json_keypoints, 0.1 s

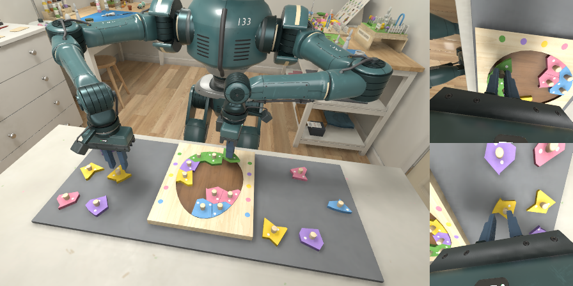R 497 -222 63, -1 0 -100, 12 -99 0, 24. L 381 80 72, 0 0 -100, 100 -7 0, 12. Base. Camera 885 113 529, -75 -12 -65, -19 98 4
{"right": {"points": [497.6, -221.2, 183.2, 494.0, -199.6, 63.2, 499.2, -243.7, 63.3]}, "left": {"points": [381.7, 79.4, 191.6, 397.4, 78.4, 71.5, 365.1, 80.8, 71.6]}, "base": [0.0, 0.0, 0.000]}

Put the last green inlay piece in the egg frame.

{"right": {"points": [497.2, -231.2, 177.7, 494.4, -209.5, 57.6, 498.4, -253.7, 57.7]}, "left": {"points": [382.0, 80.8, 178.5, 391.8, 79.8, 58.5, 371.5, 81.2, 58.6]}}
